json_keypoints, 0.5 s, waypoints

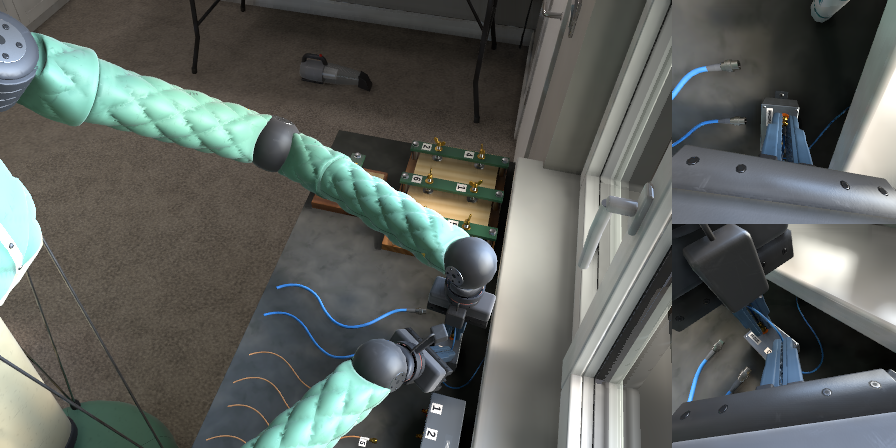R 870 232 903, 48 64 -60, 80 -60 0, 1. L 876 290 897, 0 1 -100, 99 -13 0, 7. Camera 857 -421 1931, -20 65 -73, 96 29 0
{"right": {"points": [812.2, 156.0, 974.8, 861.5, 238.8, 902.5, 878.3, 226.2, 902.5]}, "left": {"points": [875.9, 289.6, 1016.7, 889.5, 288.6, 896.7, 862.4, 292.1, 896.7]}}

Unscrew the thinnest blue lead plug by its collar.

{"right": {"points": [812.2, 155.6, 974.9, 861.4, 238.4, 902.6, 878.3, 225.7, 902.6]}, "left": {"points": [877.6, 289.1, 1016.7, 891.7, 304.3, 896.6, 861.9, 274.2, 896.8]}}
